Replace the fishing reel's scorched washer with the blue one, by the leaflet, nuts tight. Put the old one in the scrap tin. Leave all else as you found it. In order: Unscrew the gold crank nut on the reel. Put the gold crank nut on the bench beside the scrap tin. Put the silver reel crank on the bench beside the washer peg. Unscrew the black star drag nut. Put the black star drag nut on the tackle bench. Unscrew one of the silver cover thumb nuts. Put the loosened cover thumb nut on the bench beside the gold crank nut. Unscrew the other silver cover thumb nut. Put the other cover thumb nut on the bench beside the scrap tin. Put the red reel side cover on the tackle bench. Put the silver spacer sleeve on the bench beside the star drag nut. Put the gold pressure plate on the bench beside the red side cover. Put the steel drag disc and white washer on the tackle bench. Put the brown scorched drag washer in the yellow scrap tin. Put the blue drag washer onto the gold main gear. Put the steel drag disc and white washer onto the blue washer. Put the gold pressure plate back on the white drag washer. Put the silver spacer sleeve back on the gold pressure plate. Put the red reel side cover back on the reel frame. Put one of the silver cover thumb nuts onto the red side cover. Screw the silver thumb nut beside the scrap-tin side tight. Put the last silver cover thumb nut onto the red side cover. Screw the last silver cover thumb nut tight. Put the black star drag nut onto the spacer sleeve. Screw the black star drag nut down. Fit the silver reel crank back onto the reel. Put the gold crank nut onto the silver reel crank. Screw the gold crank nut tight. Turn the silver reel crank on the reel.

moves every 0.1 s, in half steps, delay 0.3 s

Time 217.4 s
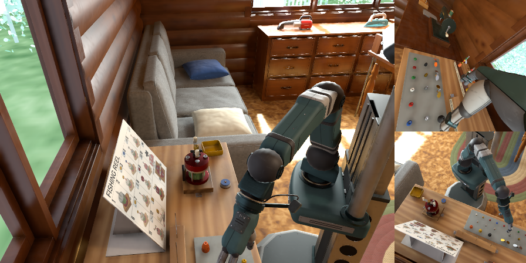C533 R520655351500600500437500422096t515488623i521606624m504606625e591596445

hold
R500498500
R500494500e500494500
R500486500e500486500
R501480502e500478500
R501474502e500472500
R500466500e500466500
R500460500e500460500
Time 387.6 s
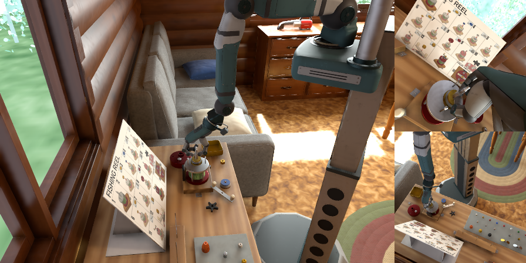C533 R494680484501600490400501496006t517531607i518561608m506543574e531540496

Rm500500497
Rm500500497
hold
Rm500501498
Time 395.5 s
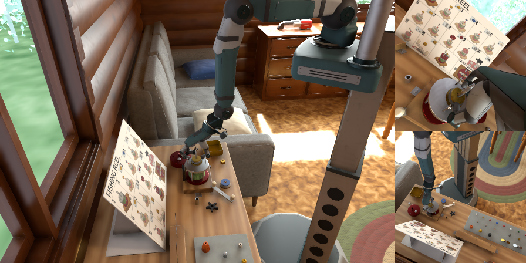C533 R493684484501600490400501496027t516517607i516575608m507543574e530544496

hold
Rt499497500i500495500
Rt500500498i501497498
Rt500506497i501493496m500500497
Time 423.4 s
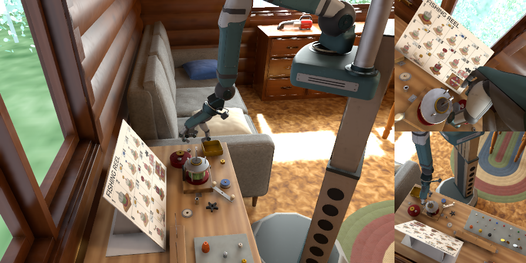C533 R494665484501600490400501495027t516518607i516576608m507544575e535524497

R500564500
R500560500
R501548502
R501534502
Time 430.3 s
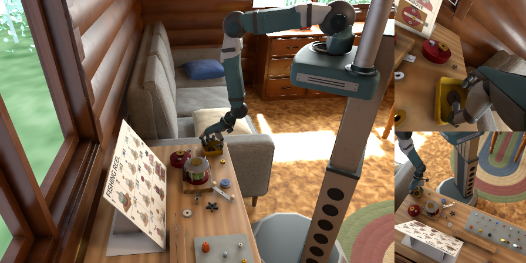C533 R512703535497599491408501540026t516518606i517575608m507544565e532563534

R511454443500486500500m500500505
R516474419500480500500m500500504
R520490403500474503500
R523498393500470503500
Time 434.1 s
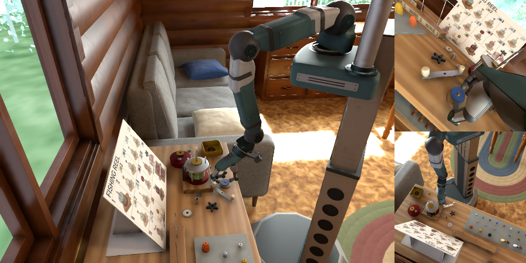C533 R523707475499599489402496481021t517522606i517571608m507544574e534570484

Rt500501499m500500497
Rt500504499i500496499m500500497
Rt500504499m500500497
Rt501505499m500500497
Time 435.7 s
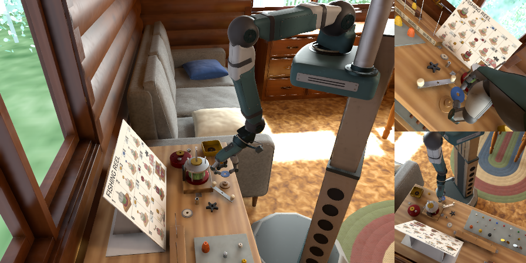C533 R523693475498599489402496481019t517523607i517570608m507544564e533556484

R453424514500508497500
R429448520500512497500
R408468529502514496500
R402482531502514496500
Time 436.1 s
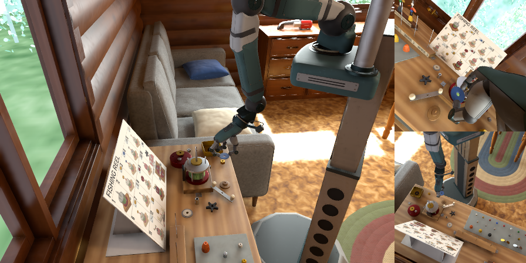C533 R520671476499599489402497483019t517523607i517570608m507545563e535533486

R411490529502512496500
R434504523500508497500
R461520515
R481524508500502500500
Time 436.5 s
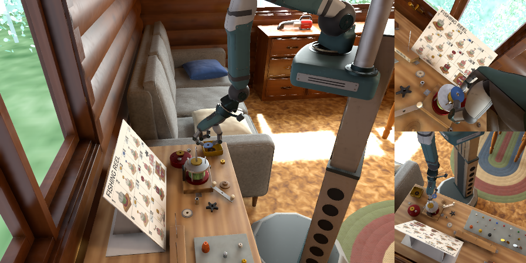C533 R503663481500599490400500492019t517523607i517569608m507545563e537524493

hold
hold
R501500502
hold
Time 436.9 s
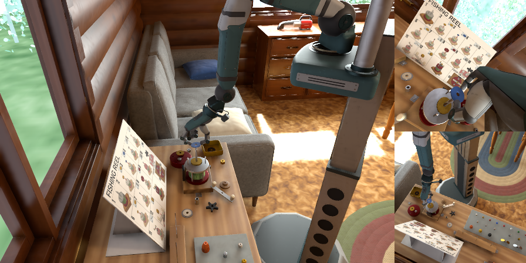C533 R494666484502599490400501496019t517523607i517569608m507545563e535527496

hold
hold
hold
hold
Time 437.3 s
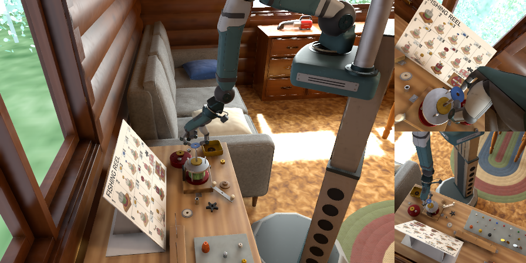C533 R494667484501599490400501496019t517523607i517569608m507545563e535527496

hold
R502506503
R502512506
R501516504
R501516502500500500500
R500516500
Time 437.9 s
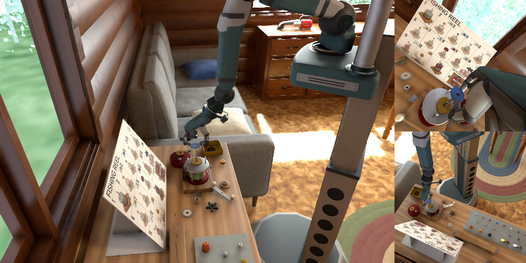C533 R494667484501599490400501496019t517523607i517569608m507545563e534528496

R500516500
R500516500
R500520500
R500534500
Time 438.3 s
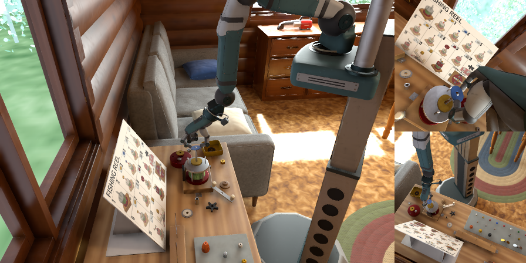C533 R494670484501600490400501496019t517523606i517569608m507545563e533531497

R500552500
R498556501i501495499
R501552502i500498500
R504538502t500499502i499504502m500497509
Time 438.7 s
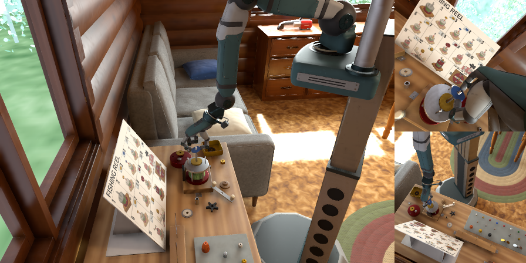C533 R494675485501599490400501496015t516526605i517566607m507545563e532535496

R508536501m499498516
Rm499499518
R496498495501500502500m500501519
Rm500502508
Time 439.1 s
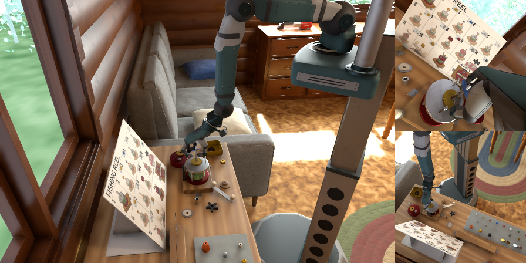C533 R493682485500599490400500496011t517528605i518563606m507545560e531543496

R495482509501500502500m501500500
R500498510m500500497
R498500504m500500496
Rm500500497
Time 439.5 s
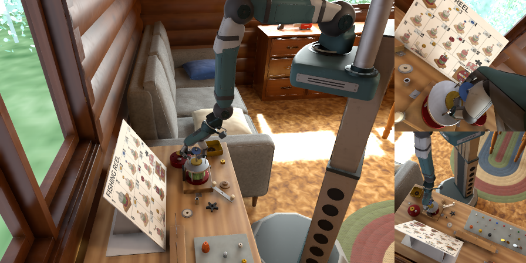C533 R492683483500599490400500496013t517527607i517567608m506544579e531543496

Rm500500497
Rt499490500i499512499
R500500503t499488501i499512500
R501500504502500499500
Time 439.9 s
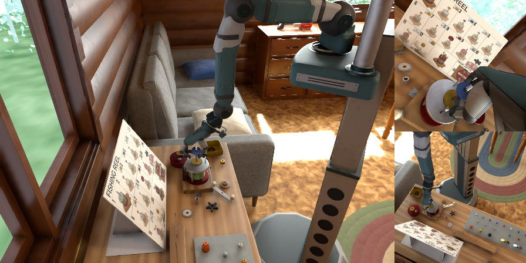C533 R493683484501600490400500496013t517527607i517567608m506544576e531543496

R501500507t499496500
R502500509499502498500m501500499
R503502510
R503502510500502500500m500500501
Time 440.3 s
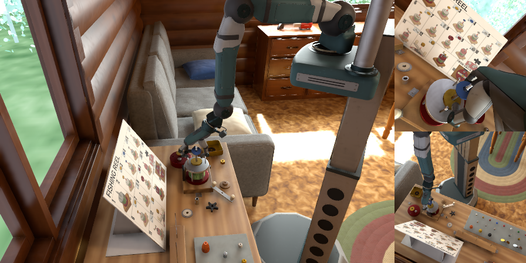C533 R493683485501600490400500496029t516517608i516578608m506544574e531543497

R501502512500502500500
R500500513500502500500
R500500513500502500500
R502500509500502500500
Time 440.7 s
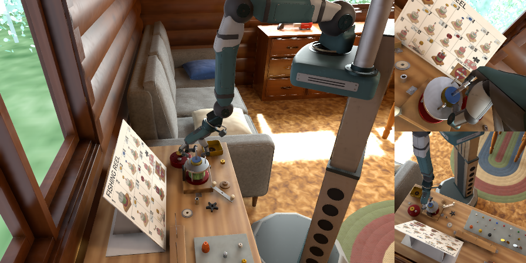C533 R493683487501600490400501498031t515516607i516579608m507544573e531543498

R501500504
hold
hold
hold
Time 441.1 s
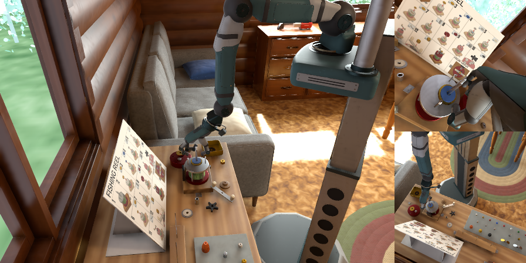C533 R493683489501600490400501499031t515516607i516579608m506544574e530543499

hold
R500484500
R500466500
R500456500
R500454500
R500454500
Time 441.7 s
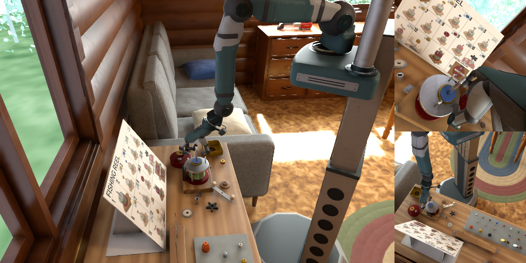C533 R493682489501600490400501499031t515516607i516579608m506544574e530542499

R502452499
R500452500
R500454500
R499460493
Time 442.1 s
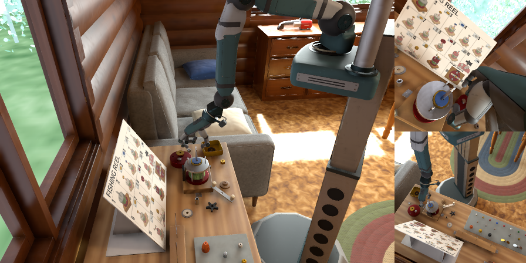C533 R493674489501600490400501500031t515516607i516579608m506544574e532533500

R497468480500496500500
R495484458500492500500
R491498436500486500500
R488508416500482500500
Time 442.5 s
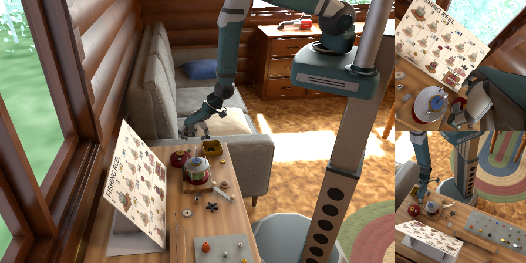C533 R493663489501600490400501499031t515516607i516579608m506544574e535524500

R485512403500480500500
R486514394500480500500
R485514393500480500500
R486522394500480500500
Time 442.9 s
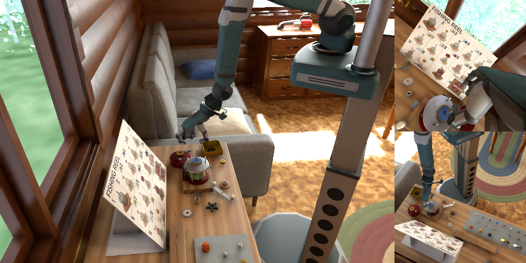C533 R491662477501600490400501490031t515516607i516579608m506544574e537524493

R487532399500482500500
R489550415498486501500
R491568431498490501500
R496586452498492501500
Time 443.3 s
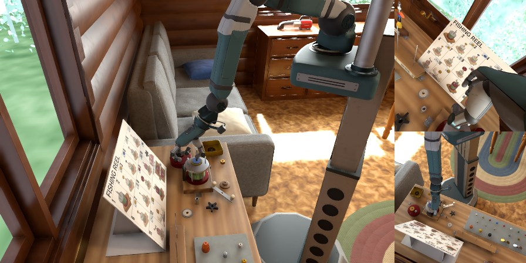C533 R488666456503600491403501476031t515516607i516579608m506544574e538529481

R498596471
R499600488
R500594497
R501576502
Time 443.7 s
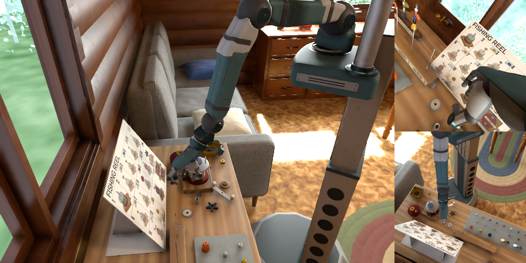C533 R486679441504600491405501467031t515516607i516579608m506544574e538545473

R502554503
R501528502
hold
hold
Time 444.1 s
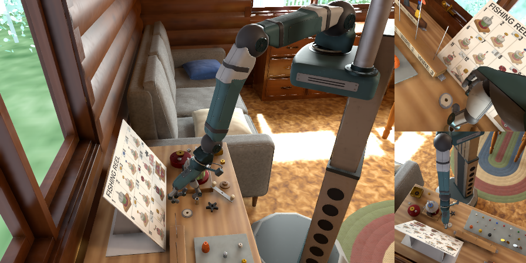C533 R486698439505599491406501467031t515516607i516579608m506544574e539564472

hold
hold
hold
hold
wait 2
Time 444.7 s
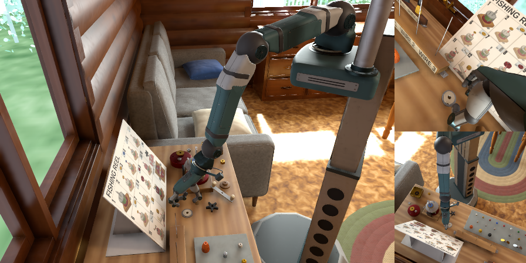C533 R486701439504599491406501467031t515516607i516579608m506544574e539567472

R499514496500498500500
R498528491
R500538490
R499540493500498500500
R500532497
R500520500
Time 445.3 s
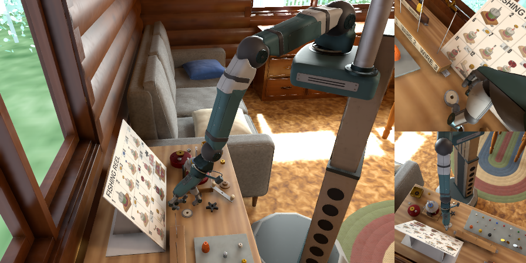C533 R485705438504599491406501466031t515516607i516579608m506544574e540571472

R500508500
R500504500
hold
Rt501500500
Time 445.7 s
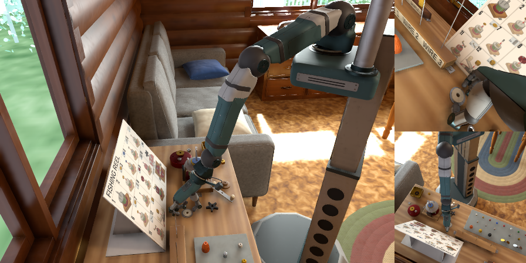C533 R485711437504600491406501466031t515516607i516579608m506544574e541578472

Rt501504500i500494500
Rt502512499i501488500
Ri501488500
Rt500504500i500498500
Rt500501499i501497498m500500499
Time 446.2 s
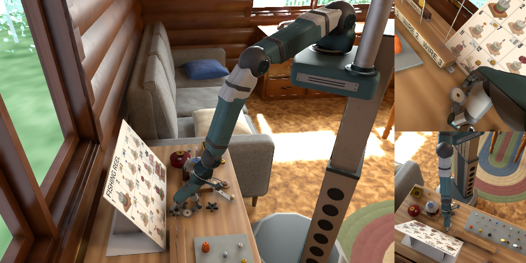C533 R485711437504600491406501466027t516517607i516575608m506544574e542579473

Rm500500498
Rt500504498i501495498m500500497
Ri500496499
hold
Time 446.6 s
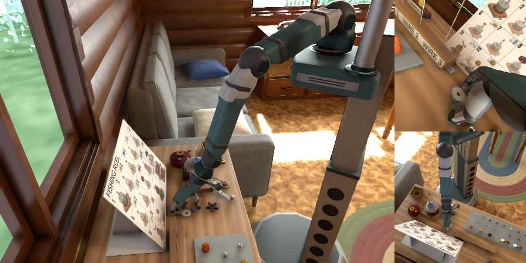C533 R485711437504600491406501466022t516520607i517571608m506544574e542579473

hold
R500498500t500505499i501494499m500500499
R500494500
R500486500t500507498i501492498m500500498
R501474502
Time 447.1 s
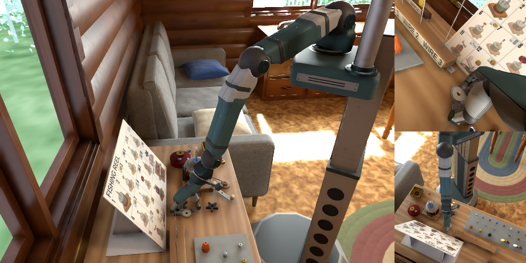C533 R485711437504600491406501466022t516521607i517571607m506544571e542579473

R498450501t501509497i502491497
R498428501
R499408498t501510497i502490496m500500499
R500396500
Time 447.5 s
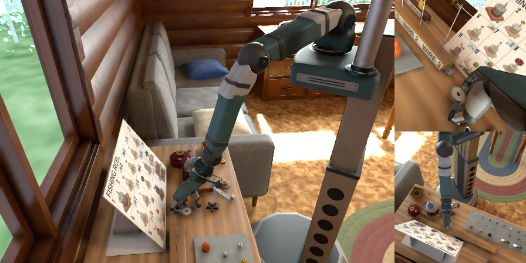C533 R486707437504600491406501466022t516521607i517571608m506544569e541576472

R500392503t501511496i501488495
R503394510502502499500
R505402526500504497500
R509412544500508497500t501513496i502487495m500500499
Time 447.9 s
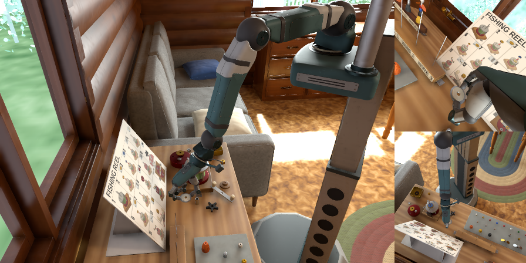C533 R485688437503600491406500466022t516521607i517571608m506544568e538557471

R512432567500512500500
R514452586500514500500t501514495i502486494m500500499
R516474599502516499500
R518486605502518499500t501515495i503485493m500500499
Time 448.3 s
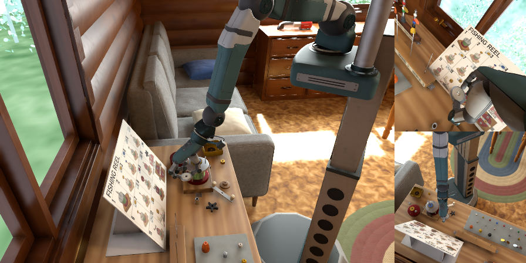C533 R487669444504599491405501469021t516521607i517571608m506544568e539536474

R519494609502520499500
R517494606500522500500t501516495i503484493m500500499
R515498595500520500500
R512502577502516499500t502517494i503483492m500501499
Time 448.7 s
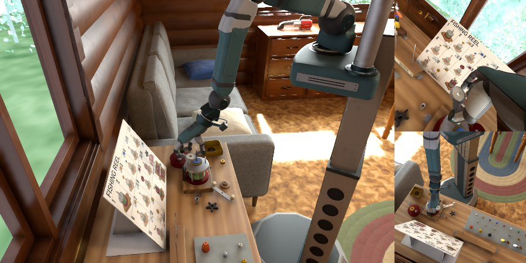C533 R490663464502600490402501481021t516521607i517571608m506544567e538527484

R508516552502510499500
R503526530502506499500t502519493i503482491m500500499
R501520514
hold
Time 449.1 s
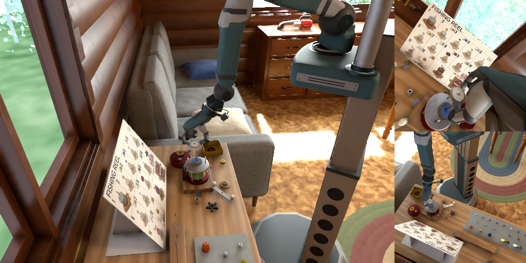C533 R493663481501599490400501494022t516521607i517571608m506544566e536524494

Rt502520492i504480490m500500499
hold
Rt502521492i504479490
hold
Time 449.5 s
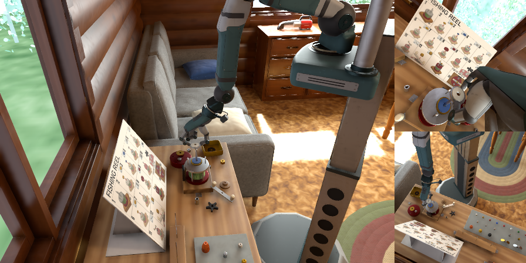C533 R494667484502600490400501496022t516521607i517571608m506544565e535527496

Rt503523491i504478489m500501499
hold
hold
R503504500
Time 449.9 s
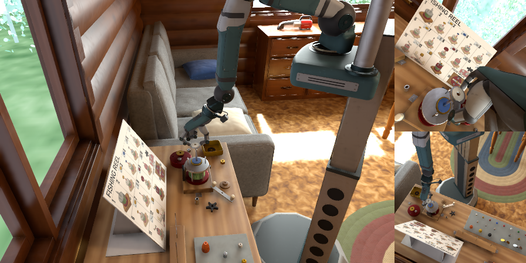C533 R493667484502600490400501496022t516521607i518571609m506544564e535527497

R506508501
R504512502
R501512502
R500512500
